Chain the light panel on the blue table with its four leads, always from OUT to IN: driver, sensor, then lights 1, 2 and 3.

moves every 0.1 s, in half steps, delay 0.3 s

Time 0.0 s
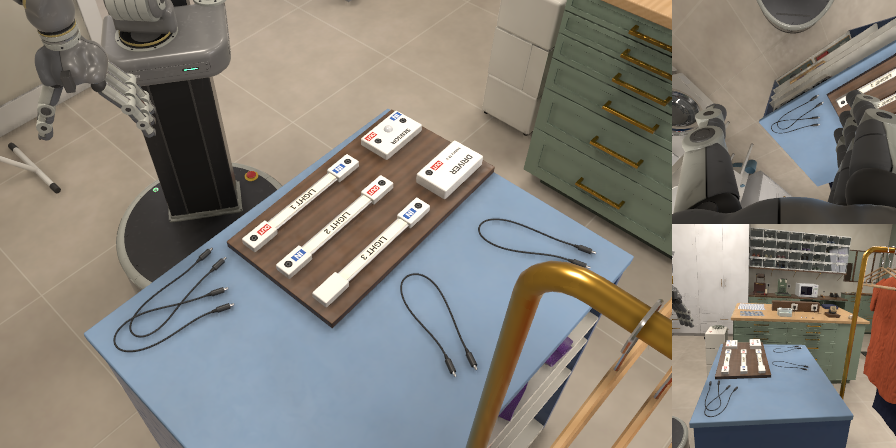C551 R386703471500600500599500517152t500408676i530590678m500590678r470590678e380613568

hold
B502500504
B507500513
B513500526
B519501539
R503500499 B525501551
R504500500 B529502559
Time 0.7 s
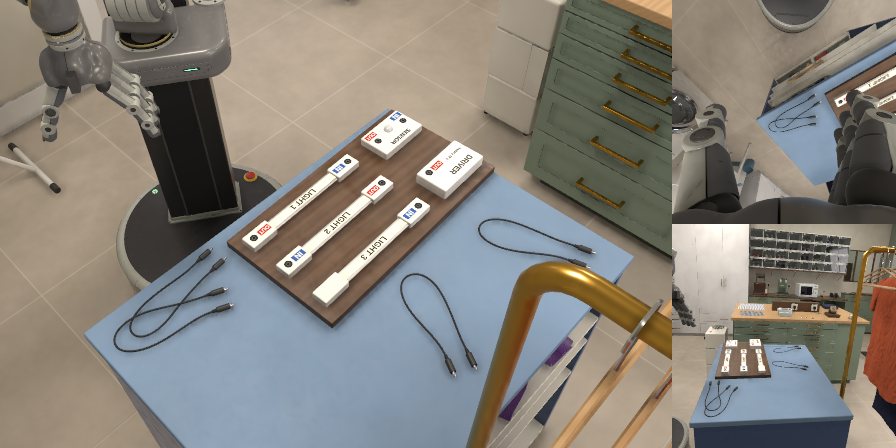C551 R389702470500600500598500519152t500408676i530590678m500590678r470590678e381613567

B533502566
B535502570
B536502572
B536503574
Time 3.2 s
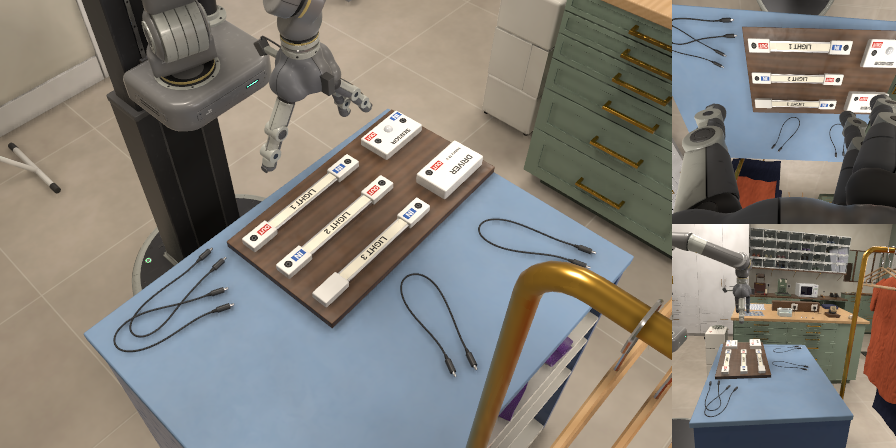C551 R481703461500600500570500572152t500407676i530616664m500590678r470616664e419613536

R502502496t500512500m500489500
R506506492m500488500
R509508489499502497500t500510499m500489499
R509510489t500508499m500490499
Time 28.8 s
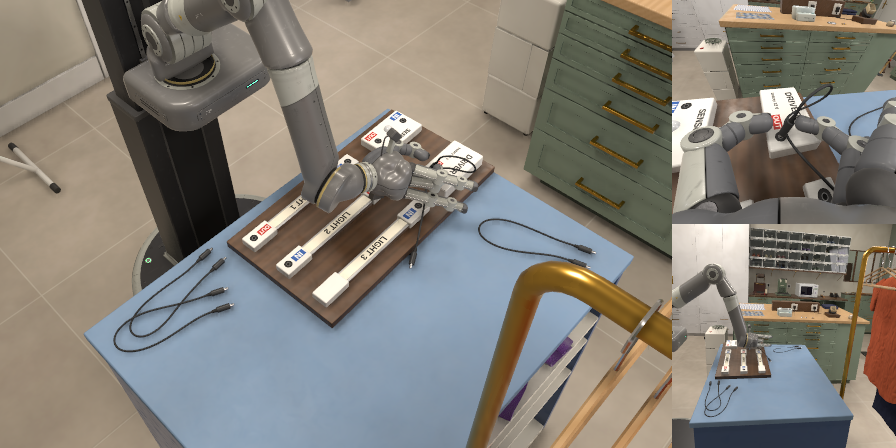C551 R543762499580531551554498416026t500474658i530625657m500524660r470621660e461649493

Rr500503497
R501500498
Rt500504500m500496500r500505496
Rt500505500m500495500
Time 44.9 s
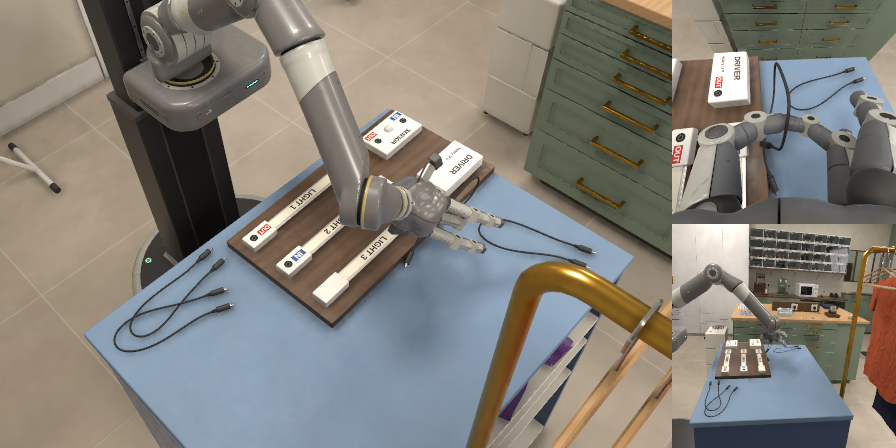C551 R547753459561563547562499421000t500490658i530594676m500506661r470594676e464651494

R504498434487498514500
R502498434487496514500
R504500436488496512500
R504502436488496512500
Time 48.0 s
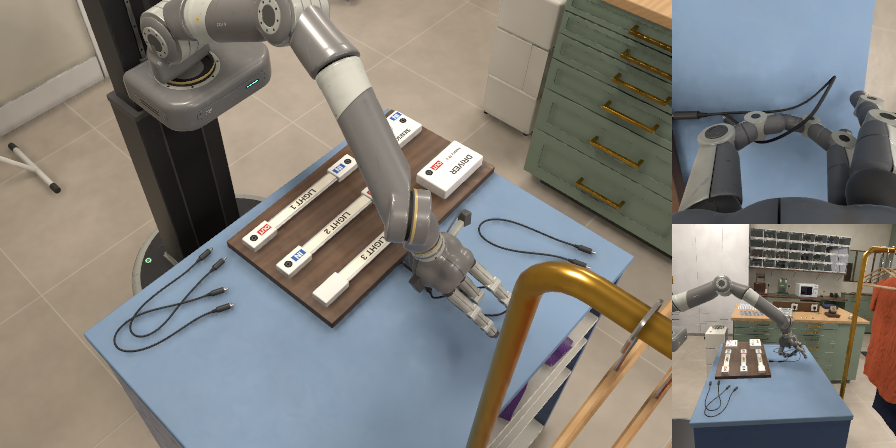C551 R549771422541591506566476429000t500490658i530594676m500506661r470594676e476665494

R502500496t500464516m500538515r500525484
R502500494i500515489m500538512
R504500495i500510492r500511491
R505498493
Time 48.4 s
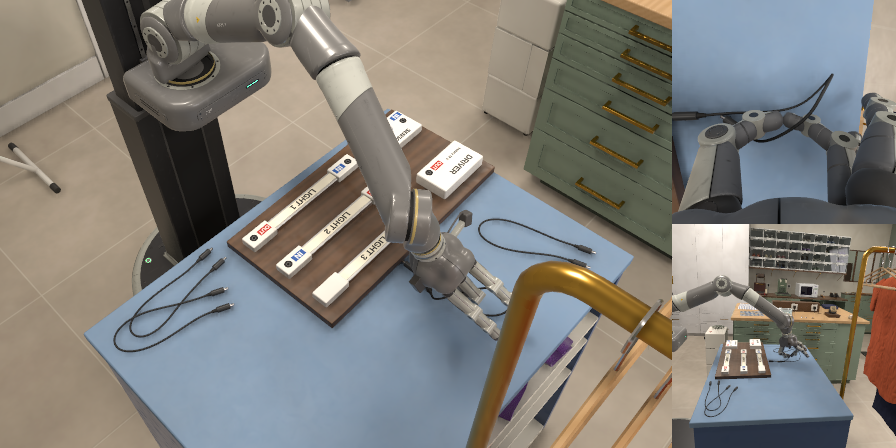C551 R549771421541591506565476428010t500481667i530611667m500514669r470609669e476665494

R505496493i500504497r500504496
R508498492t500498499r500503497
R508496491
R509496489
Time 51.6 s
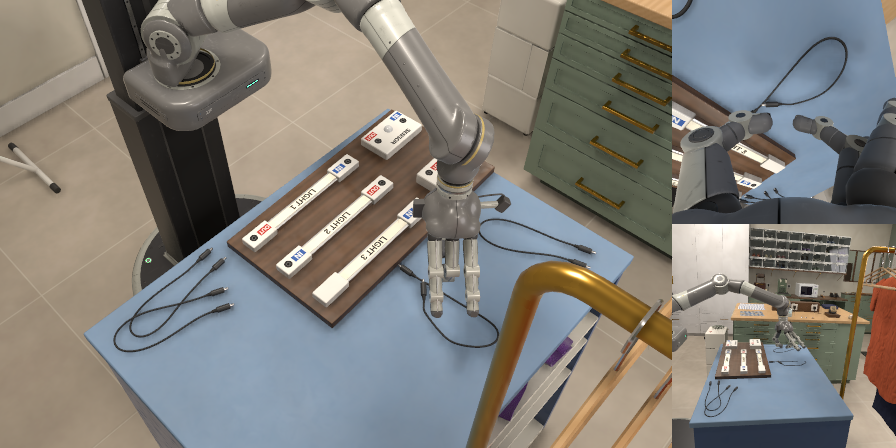C551 R539756429493599485500485401024t500474658i530625657m500521660r470621660e491665521

R466522529516548524500t500505498i500496503m500494497r500501499
R467526525515542522500t500501501i500503498m500505502r500504496
R472528520513532516500
R480528515510522511500
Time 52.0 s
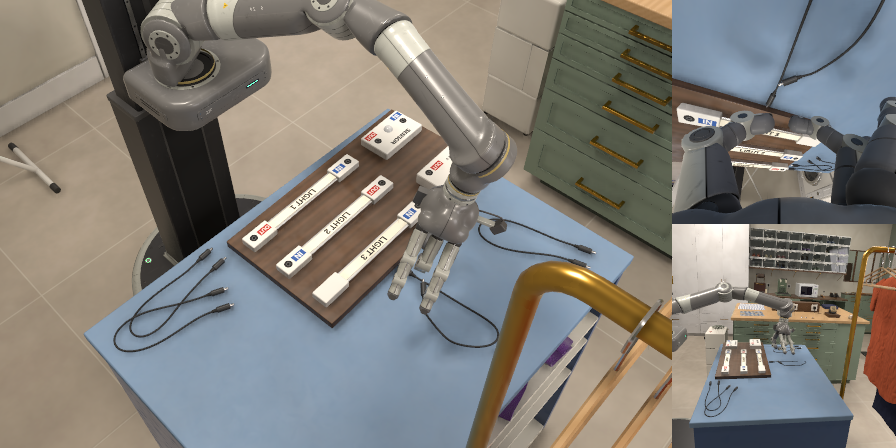C551 R531760436470595500465489407017t500476657i530622659m500516658r470622660e495677517

R490524509507512505500
R497518503
R499510502502502501500
hold
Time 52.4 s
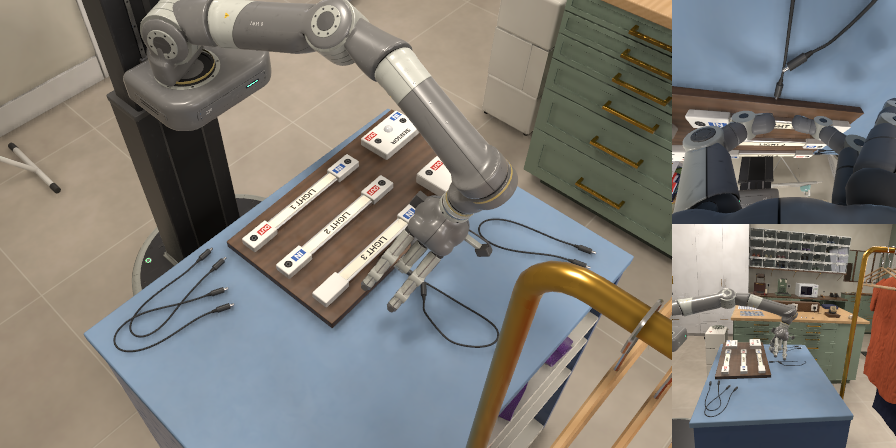C551 R526765440462592514447491416020t500477658i530625657m500520659r470624657e494686509

hold
hold
R503508499500498500500
R507520494
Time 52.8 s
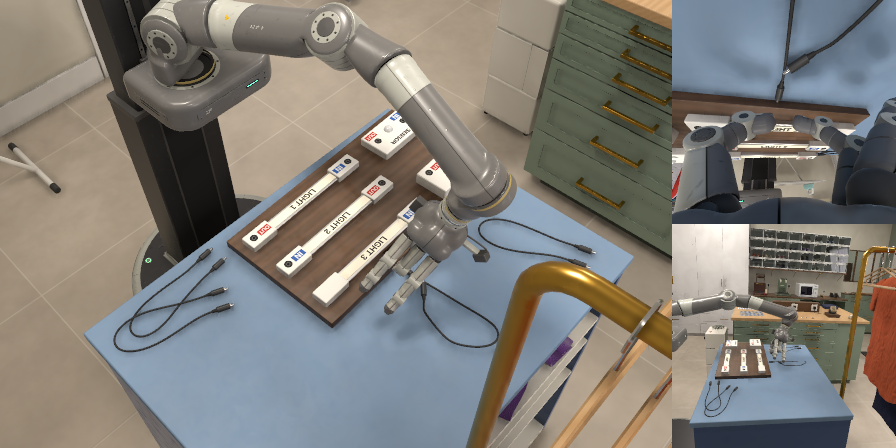C551 R525767441462591516445492417020t500477658i530625657m500521660r470625657e494688508

R508536491500498500500
R509546489
R507544494498498499500
R503538499
R499526502
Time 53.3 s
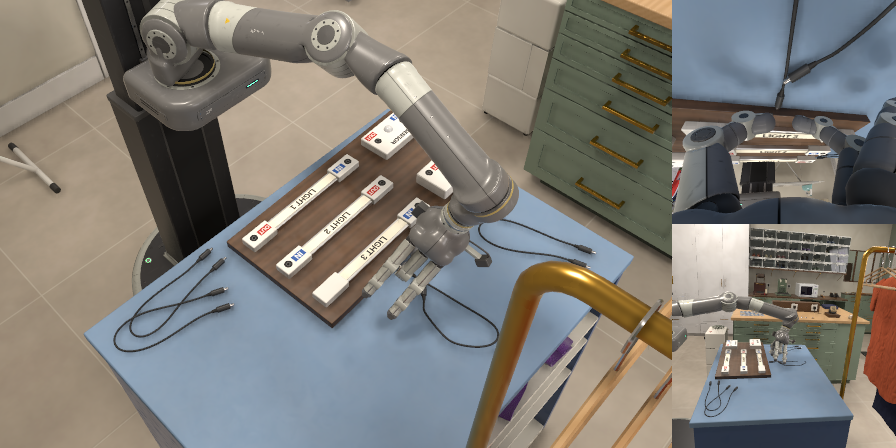C551 R527772440461591516446492416020t500477658i530625657m500521660r470625657e494692506

R498516499
hold
hold
hold
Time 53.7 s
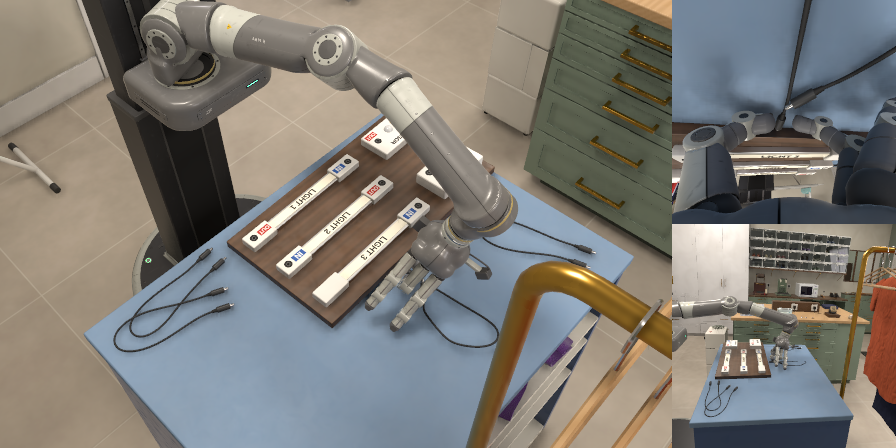C551 R528780439461591515447491416020t500477658i530625657m500521660r470625657e494697504

Rt500504501m500496501
Rt500505501
R498504499m500495500
Rt500503501m500495500
Rt500503501m500495500
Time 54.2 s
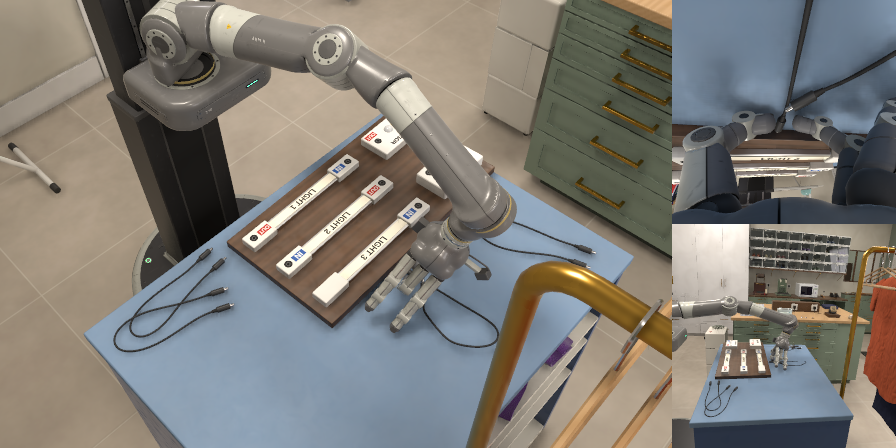C551 R528781439462591515447491416019t500478657i530625657m500520660r470625657e494697505

Rm500495500
Rt500503501m500495500
Rt500503501m500495500
Rt500502499i500499500m500495497r500499501
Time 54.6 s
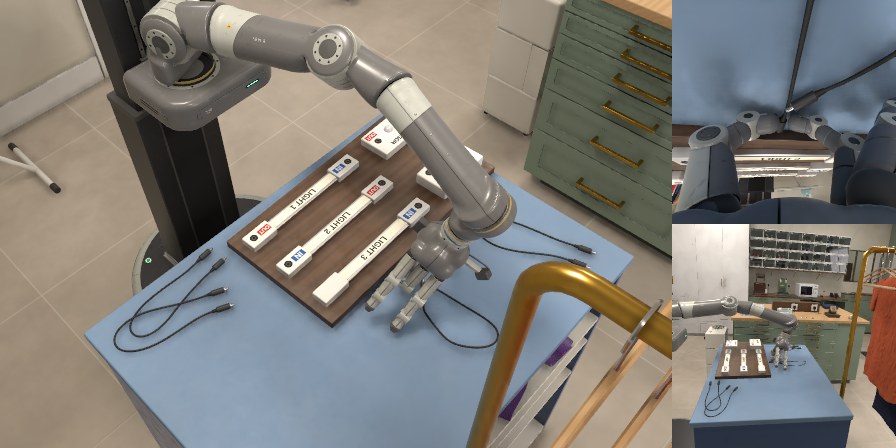C551 R528781439462591515447491416009t500482657i530625657m500515660r470625657e494697505

Rt500502498i500498502m500494496r500496504
Rt500505497i500497503m500491495r500494505
Ri500498501r500494505
Ri500498501m500490495
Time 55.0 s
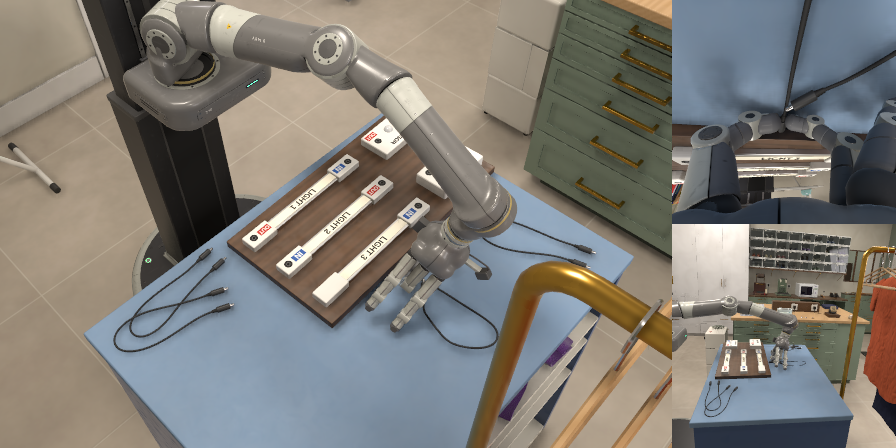C551 R528780439462591515447491416004t500484658i530624658m500512661r470624657e494697505

Rt500506497i500498502r500496503
R498506499t500507497i500495504m500489494r500496503
hold
Rt500508496i500496503m500488493r500497502
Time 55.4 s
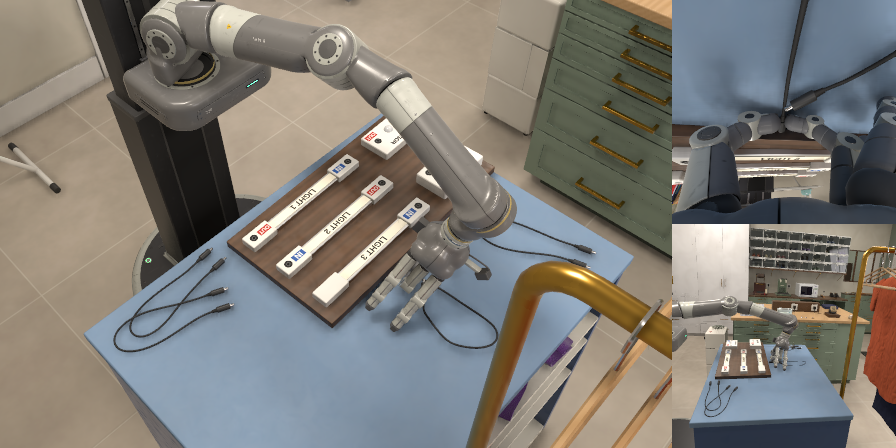C551 R528781439462591515447491416004t500483658i530620661m500511661r470619662e494697505

Ri500496503m500487493r500497502
hold
Rt500509495i500495504m500485491r500498502e503510499
R498508499
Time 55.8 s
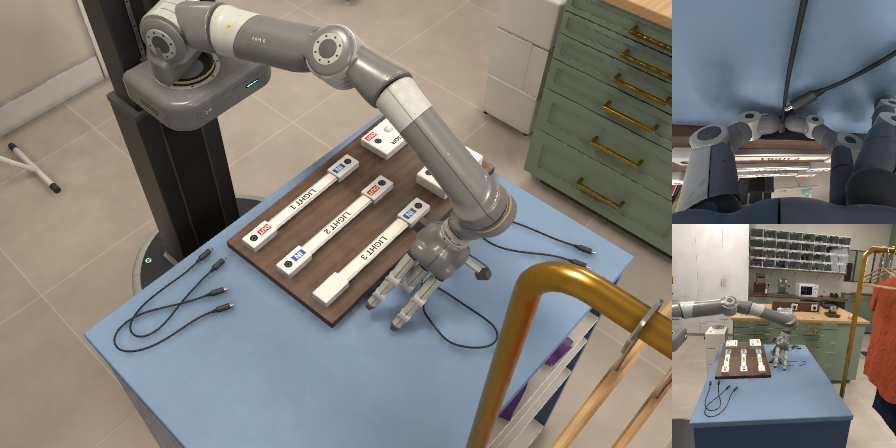C551 R528780439462591514447491416004t500483658i530618663m500511661r470614665e494697505

Rt500510495m500484491r500497502
Rt500511495i500497502m500483490r500499500
hold
Rt500511494i500496503m500482489r500498501
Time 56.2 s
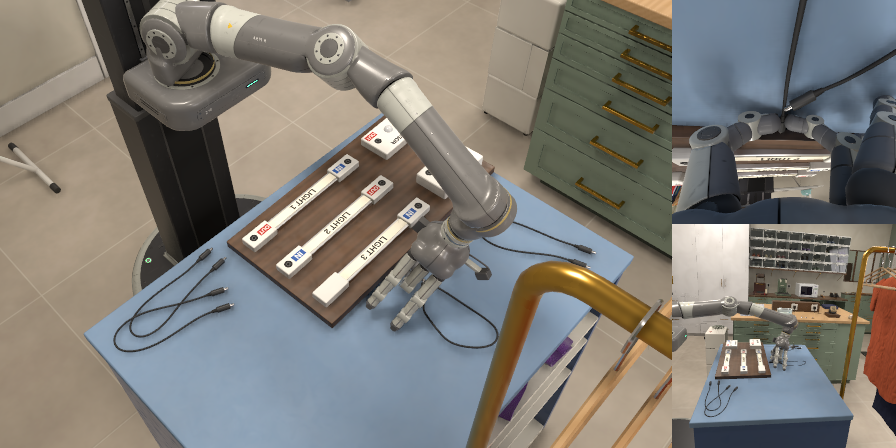C551 R528780439462591514447491416004t500484658i530617664m500511661r470612667e495697505

Rt500512494i500494504m500481488
hold
Rt500513493m500480487r500498502
Ri500493505m500479486r500498501
Rt500513492i500492505m500478486r500497501
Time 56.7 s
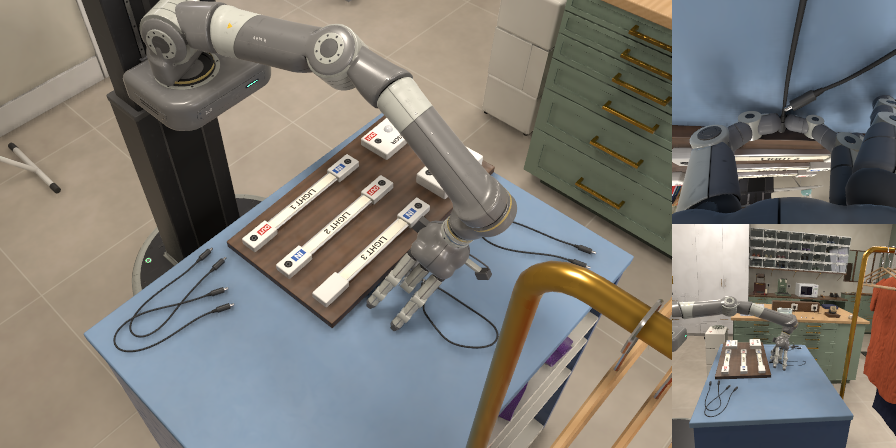C551 R528780439462591514447490416004t500484658i530616664m500511661r470609669e495697505

hold
Rt500514491i500492505m500477484r500498501
hold
Rt500515491i500492505m500476483r500498501
R497508501
R497502501t500516490m500475482r500498501
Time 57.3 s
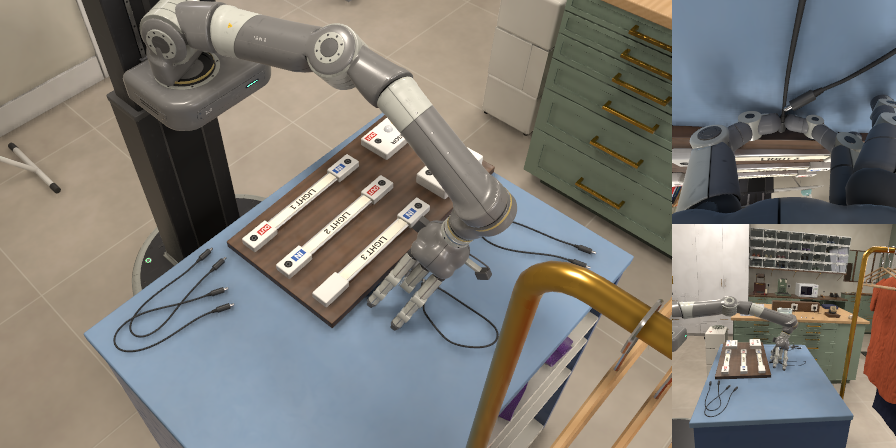C551 R528780439462591513447490416004t500484658i530614665m500511661r470605671e495697506

R497492501
R497470501502498496500t500517489m500474481r500498501
R497446501499496493500i500493504m500473480r500498501
R496418500497492488500t500518488i500494504r500497502
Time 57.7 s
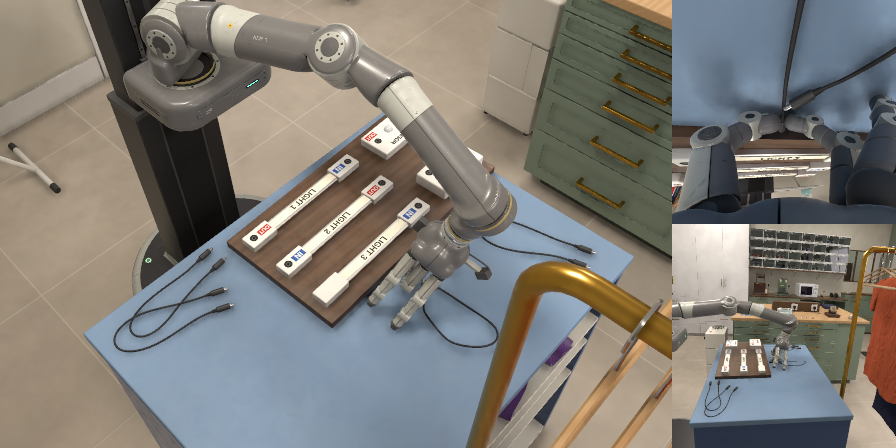C551 R528780439461591513447490416004t500484658i530613666m500511661r470603672e495697506

R496400500492488483500t500515490i500493504m500476483r500495503
R494388499490484478500t500512493i500492504m500481488r500493503e490394563
R492380499489482476500i500492504r500494503
R493378497488482473500i500494503m500482488
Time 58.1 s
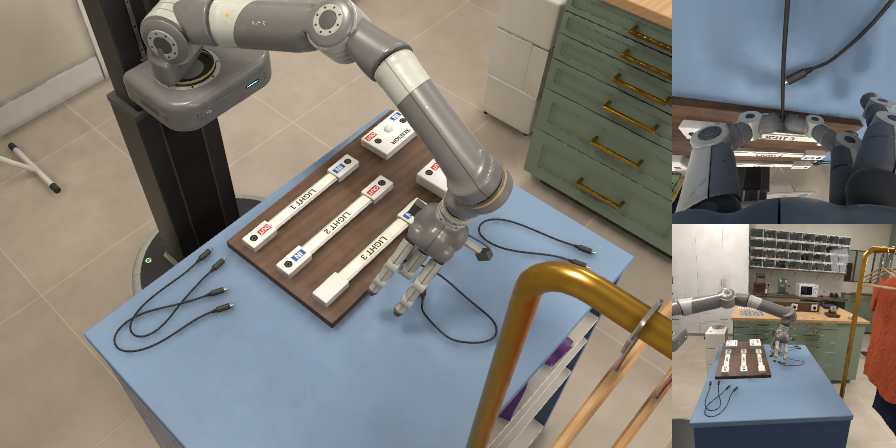C551 R527769439466593511449492414004t500484658i530605671m500511661r470601673e495686511

R493378497488482471500
R490380498490482472500t500514491m500479486
R490382498491482475500t500516489m500476483e441416531
R493382497492482473500t500518487m500473480r500501500e440426524
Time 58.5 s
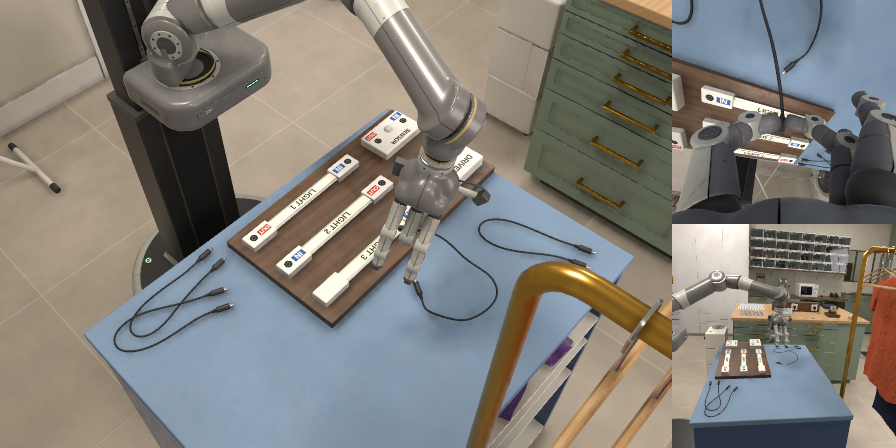C551 R526740438487599498461493408004t500484659i530596676m500511661r470594676e490661524

R493380497493484471500t500520486m500471478
R491382496495484472500t500522484m500468475
R492382494495482472500
R492384492497482471500
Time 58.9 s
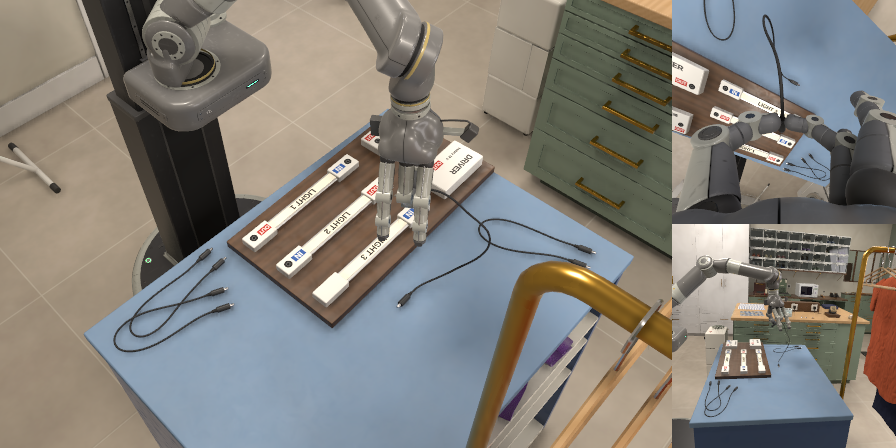C551 R525713437510599491473494404004t500484659i530595676m500511661r470595676e476641531

R495388491498482469500r500499500
R498400484498482469500e453476482
R503414477499482467500e468490473
R512428468500482465500
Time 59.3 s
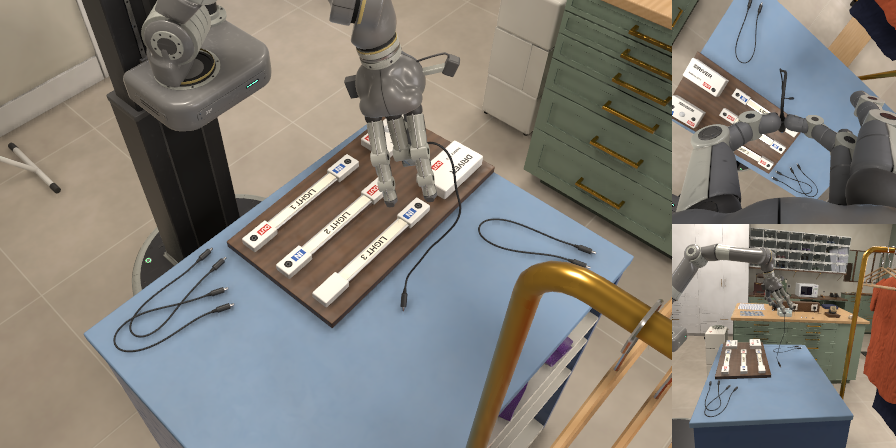C551 R524690436530595491484495401003t500484659i530595676m500511661r470595676e460628532

R514438462502482466500
R515456465503482467500
R520472469503482467500
R521490476505484469500
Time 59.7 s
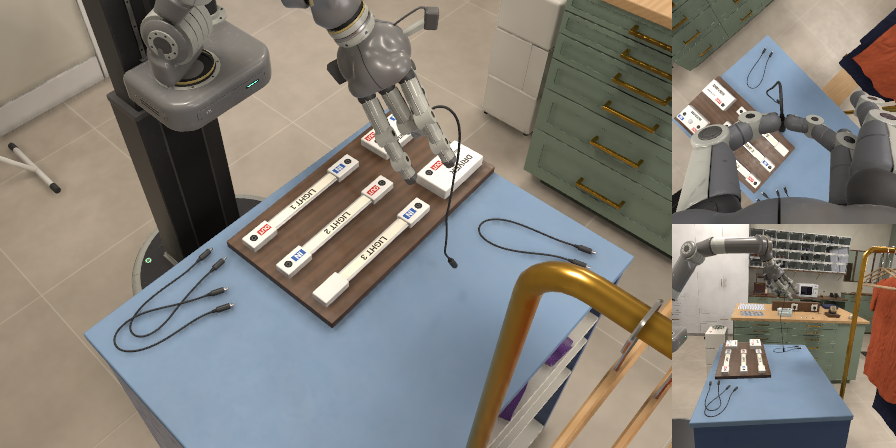C551 R526668431556583497499497400003t500484659i530595676m500511661r470594677e452625526

R521506483504486471500
R522524490505488474500
R524538500506488476500
R525554508505490478500
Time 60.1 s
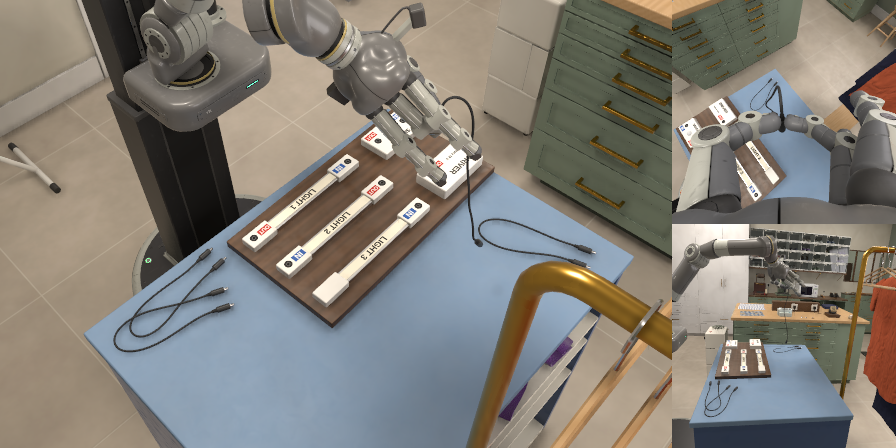C551 R530662425573567508512498401003t500484659i530595676m500511661r470594676e451628514

R523566517504492480500
R519572532504492485500
R513576545503494488500
R509580560503496493500e504490526
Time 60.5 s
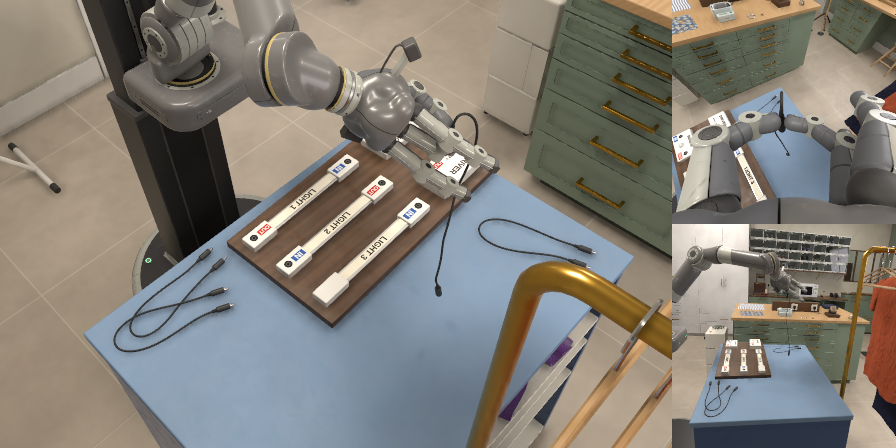C551 R536672425583553517520499402003t500484659i530595676m500511661r470594676e451631509

R507582575502496494500t500522483m500469476e504486530
R505584580502496496500e500484530
R504584582502496496500e499488528
R503586584502496496500e501492522
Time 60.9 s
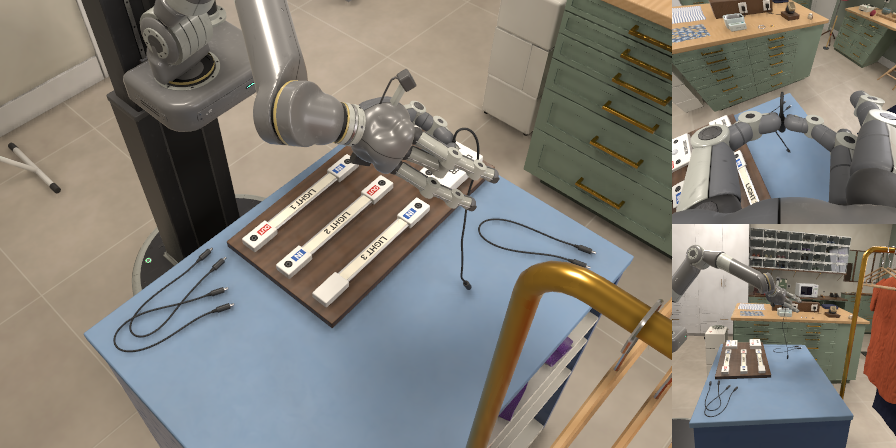C551 R539689437586545522524500403003t500484659i530595676m500511661r470594676e451630512

R502586586502498496500e505494519
R500584585501498498500
R502584586501496498500
R503584584503496497500
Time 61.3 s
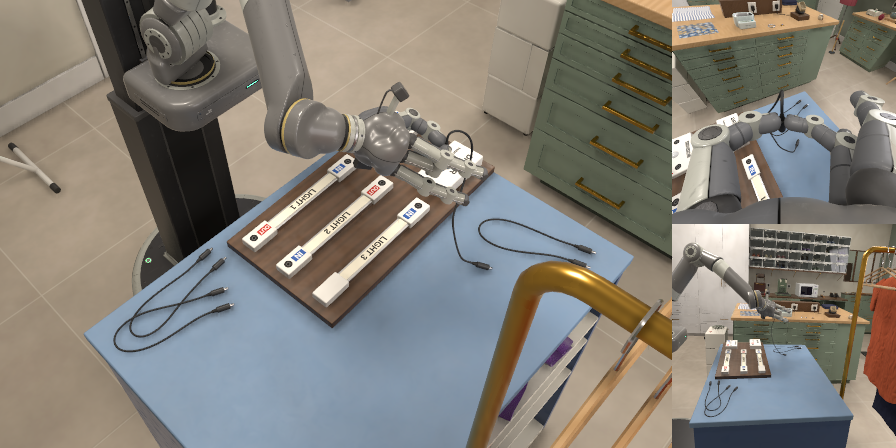C551 R540708456588541524526500404003t500484659i530595676m500511661r470594676e451627518

R503584584503496497500
R500582585502498496500
R501582583502498496500
R502580575e545532496
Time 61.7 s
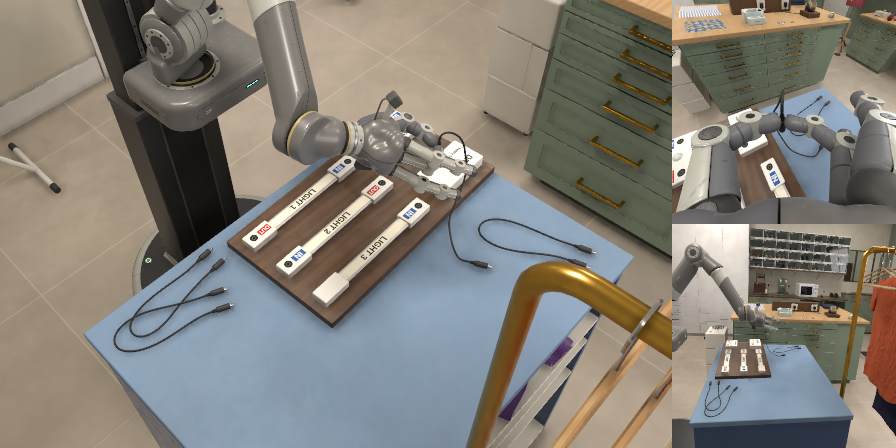C551 R540727475588539526528500404003t500484659i530595676m500511661r470594676e454628520

R501576564501498498500e546536494
R501564548t500521483m500471479
R498550530m500470479
R499532513502498501500i500499501m500471479
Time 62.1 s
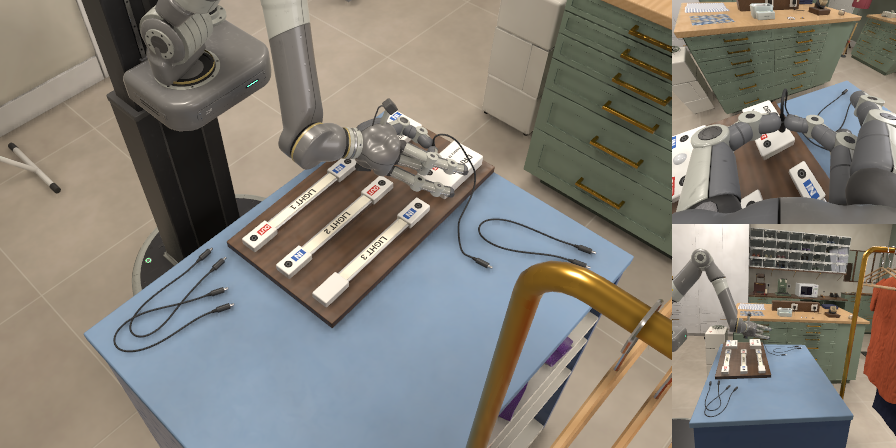C551 R540745493589536528530500404003t500484659i530595676m500511661r470594676e462633519

R500518504t500518486i500496502m500475484r500496501
R500508500t500515489i500492503m500480488r500493503
Rt500512491i500495502m500485492r500495502
Ri500499500r500500501
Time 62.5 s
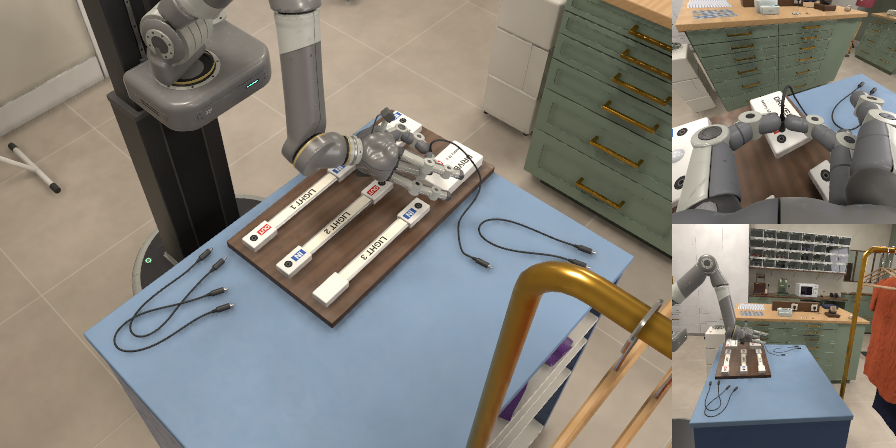C551 R540755498589536529530501405003t500484659i530594676m500511661r470594677e469639517

Rt500511492i500504499r500504499
hold
R500500500499500497500i500504498m500483489r500503498
R500506500500500496500
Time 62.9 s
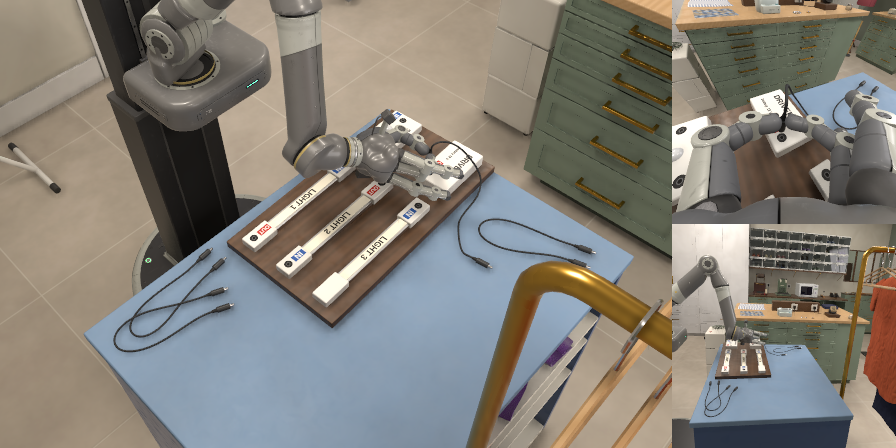C551 R540756498589536529531501405003t500485658i530589678m500512662r470590678e469640517

R498514499501500494500
R498518499499500493500
R498518499
R498514499501500498500
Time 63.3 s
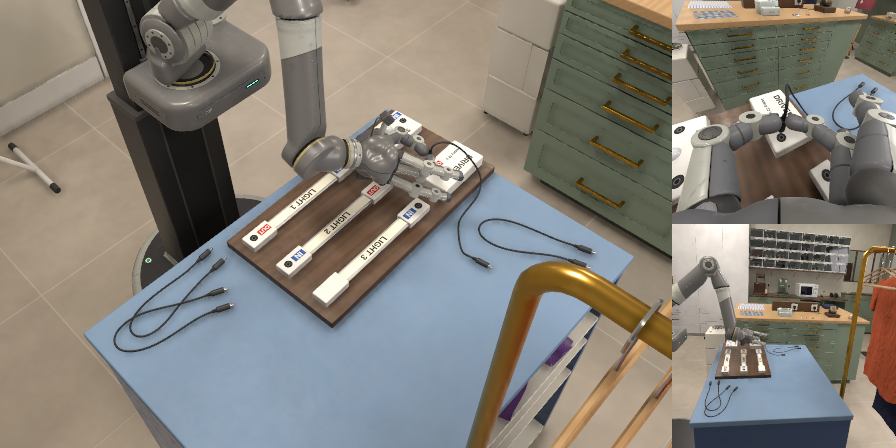C551 R540756498590534529531500405003t500485657i530593677m500512662r470593677e470641516

R500508500501500498500
R500506500
R500506500
R500506500
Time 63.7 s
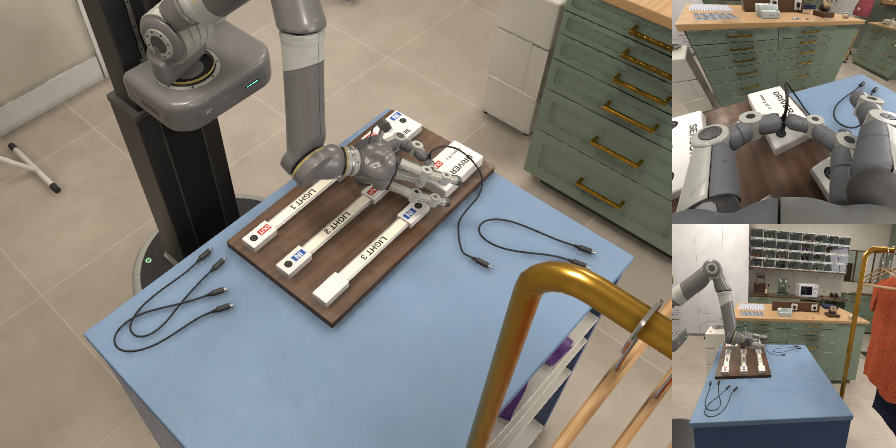C551 R540760498591531529531499405003t500485657i530594676m500512662r470594676e472645512

R500504500
R500504500t500510494m500483488r500501500
R500504500t500512493i500501500m500479486
R500506500t500514491m500476483
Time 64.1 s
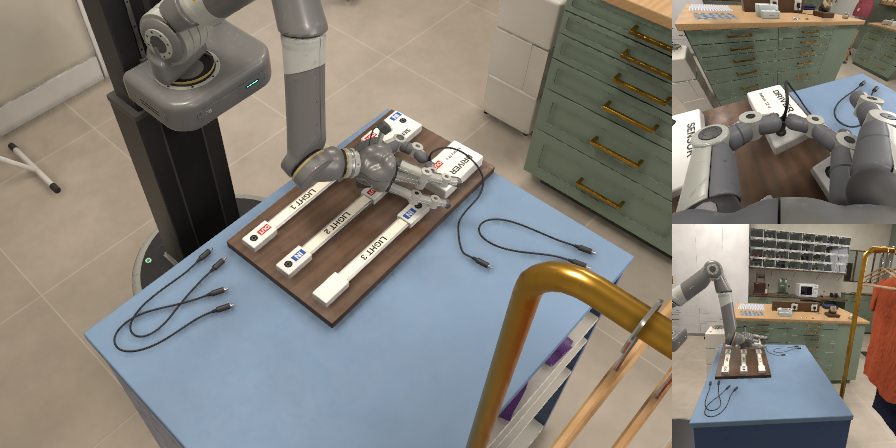C551 R540761498591531529531499405003t500485657i530594676m500512662r470594676e473646511

R500508500t500516490m500473480
Rt500517488m500470477
R499506502t500519487m500468474
R499506502t500520486m500466472
